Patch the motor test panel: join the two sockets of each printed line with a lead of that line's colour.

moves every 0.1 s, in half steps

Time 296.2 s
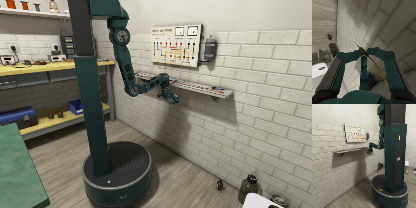C522 R540619559564571530557430543010t500492652i514508652m487508652e457579517

Rt500505500
Rt500502498i495497498m504498498
Rt500501500i499499500m501499500
Rt500501501i497498501m503498501
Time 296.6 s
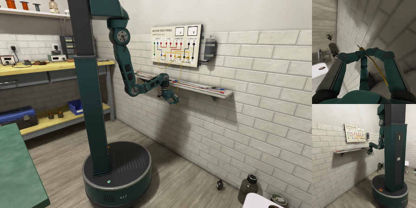C522 R540619559564571530557430543005t500495651i512507651m488507651e457579517

Rt500501501i498499501
Ri497498500m504498500
Ri496497500m505497500
Rm505497500
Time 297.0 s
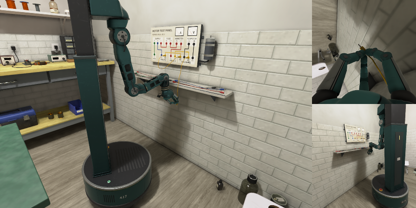C522 R540619559564571530557430543002t500495653i510506653m491505654e457579517

Ri495497500m506497499
Ri494497499
Rt500503498i496497497m506497496
Rt500507496i491495494m511494493
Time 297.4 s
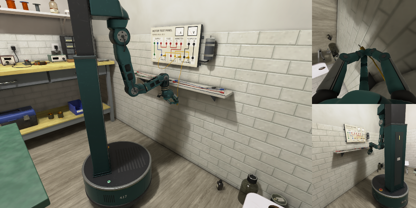C522 R540619559564571530557430543001t500494653i509505654m491505654e457579517

Rt500511494i487492491m515491490
Rt500504498i494496496m508495496
Ri494497497m507496496
Rt500498499i498499497m503498497
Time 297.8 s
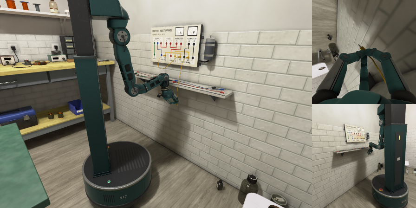C522 R540619559564571530557430543001t500495652i510506653m491505654e457579517

Rt500489500i505503499m495503498
Rt500486500i509505499m490506499
Rt500486501i509505501m490506500
hold
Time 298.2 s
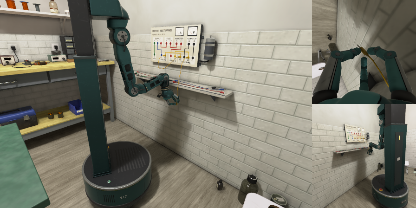C522 R540619559564571530557430543023t500480653i517510652m483510652e457579517

Ri503502500
hold
hold
hold
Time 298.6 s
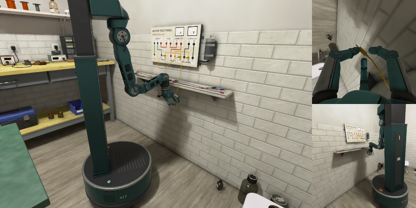C522 R540619559564571530557430543027t500478653i519511652m481511652e457579517

hold
hold
hold
R495494497
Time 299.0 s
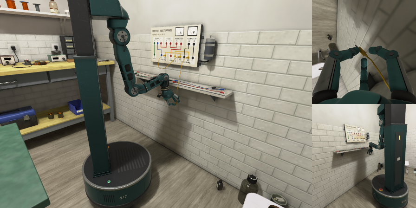C522 R540618559564571530557430543028t500478653i519511652m481511652e457579517

R489488495
R484482492
R481478492
R479478491
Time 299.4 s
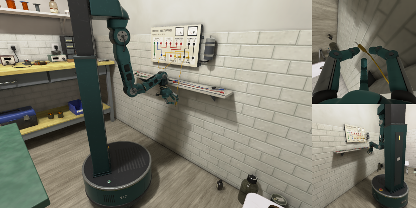C522 R536614557564571530557430543028t500478653i519511652m481511652e455580516

R482480491
R489488495
R497496498
hold
hold
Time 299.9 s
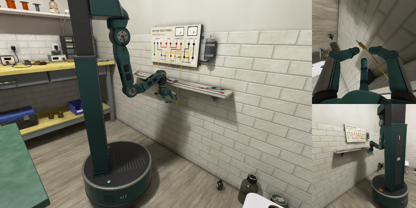C522 R534612556564571530557431543028t500478653i519511652m481511652e453580515

hold
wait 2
R507508504499502502500t500501500i499499500m501500500
R512514508t500504500i498499500m502499500
R518520512497500501500t500502499m502499499
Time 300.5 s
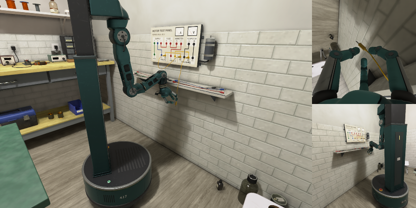C522 R535614557564572529558431543026t500480653i519511652m481511653e455580516

R520524513497500501500t500506497i494496497m507496497
R518524512t500501500i500500501m501500500
R514518507t500503500i497498499m503498499
R508510503t500505498i494496497m506496497
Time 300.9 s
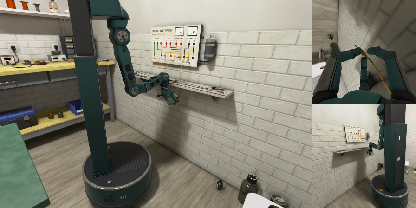C522 R539619559563572528558432544019t500483652i516509652m485509651e458579518

Rt500499500i499500500m500500501
Rt500497501i502501502m497502502
Rt500499502i502501502m498501502
Rt500503501i498499501m502499501
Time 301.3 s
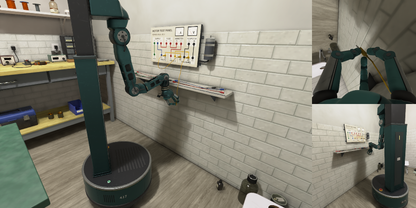C522 R539619559563572528558432544018t500483652i515509652m485509652e458579518

Ri496498500
Rt500505500i496498500m504498500
Rt500505500i496498500m504497500
Rt500505500i501500500m501500500
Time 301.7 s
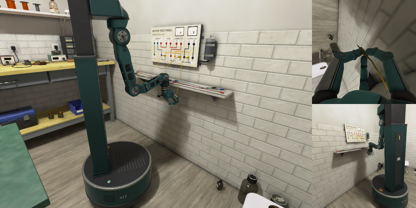C522 R539619559563572528558432544010t500489653i512507653m488507653e458579518

Rt500505500
Rt500501500i497499499m503498499
Rt500503498i492495497m508495497
Rt500504497i491495496m509495495
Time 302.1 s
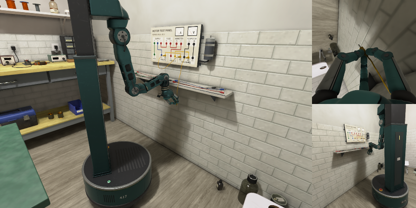C522 R539619559563572528558432544006t500492652i512507653m489506653e458579518

hold
Rt500502499
Rt500502499i495497497m505497498
hold
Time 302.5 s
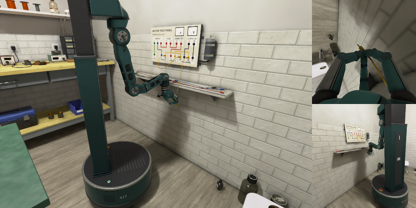C522 R539619559563572528558432544000t500494651i508505651m492504651e458579518

Rt500502501i502501501m501499501
Rm502499501
Rt500502501i502501501m503498501
Rt500501500i499500500m502499499
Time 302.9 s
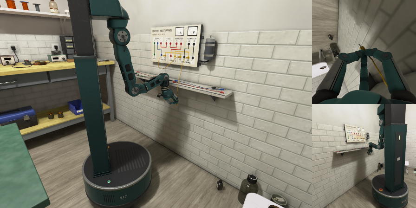C522 R539619559563572528558432544002t500494653i510506652m492505653e458579518

Rt500503498i496498498m504497497
Rt500499499i499499499m501499498
Rt500491500i505503500m495503499
Rt500485500i509505501m490506500
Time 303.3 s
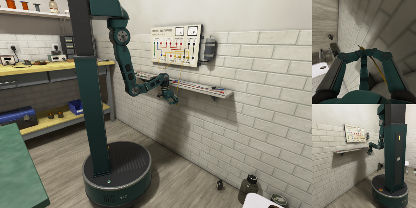C522 R539619559563572528558432544004t500491652i510506652m491505652e458579518

Rt500487500i509505501m490506500
hold
Rt500497500
hold
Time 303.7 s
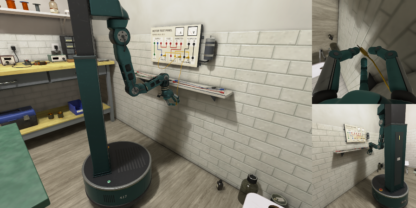C522 R539619559563572528558432544027t500478652i519511653m481511652e458579518

hold
hold
hold
hold
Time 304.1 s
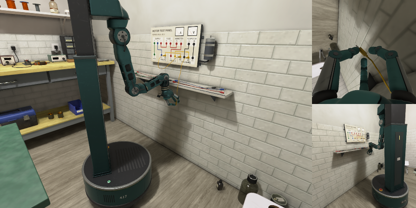C522 R539619559563572528558432544028t500478653i519511653m481511652e458579518

hold
R497494498
R492488497
R484482495
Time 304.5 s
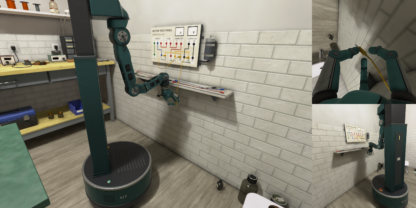C522 R539618559563572528558432544028t500478653i519511653m481511652e457579518

R479480491
R480478490
R482478491
R489486495
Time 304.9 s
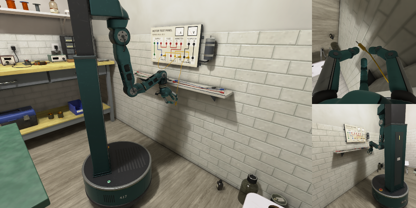C522 R535614557563572528558432544028t500478653i519511653m481511652e455580516

R496496499
hold
hold
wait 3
R508506503t500501500i499500500m501500500
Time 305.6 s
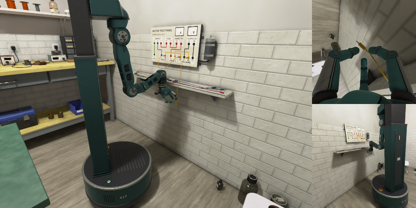C522 R534613557563572528558432544027t500478653i519511653m481511652e454580516

R514514504503500499500t500503500i497498500m502499500
R519522508t500503499i496498498m503498499
R522526510503500499500t500506498i492495497m507496497
R521522511t500501500i499499500m501500500
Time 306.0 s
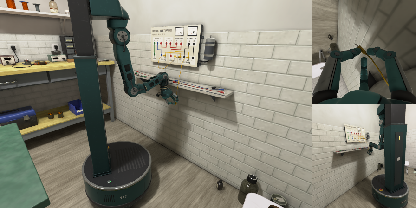C522 R538618559564571529558431543016t500483651i514508651m486508651e456580517

R516516508501500498500t500503499i496498499m503498499
R509508504t500499501i503501501m498501501
R502504501i502501501m499501501
hold
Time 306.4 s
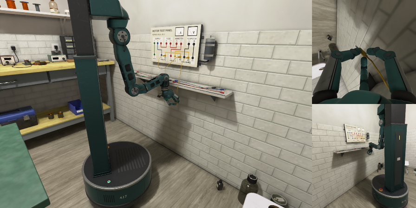C522 R540619560564571529558430542019t500482652i515509652m485509652e458579518

Rt500502501i499499501m500500501
Rt500504500i496498500m503498500
Rt500505500m504498500
Rt500505500i495497500m504498500
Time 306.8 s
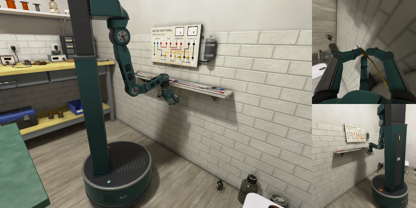C522 R540619560564571529558430542013t500486652i513507652m486508652e457579518

Rt500505500m504498500
Rt500505500i501500500m500500499
Rt500505500m500500499
Rt500501499i496498498m504498498
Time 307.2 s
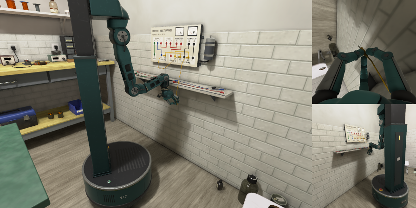C522 R540619560564571529558430542009t500492653i513507653m487508652e457579518

Rt500504497i490495496m509495497
Rt500507495i486492493m513493494
Rt500508495i486492492m514492492
Rt500504498i489494494m510494494
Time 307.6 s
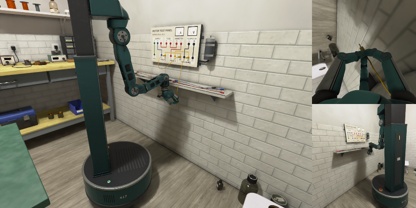C522 R540619560564571529558430542002t500495650i509505652m489506652e457579518

Rt500501500i493496496m507496496
hold
hold
R496496495
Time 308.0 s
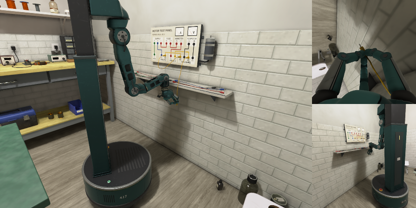C522 R540619560564571529558430542003t500495650i509505652m489507652e457579518

R488492492501502498500
R478480493506510494500
R469464499513520492500
R458442509520534487500
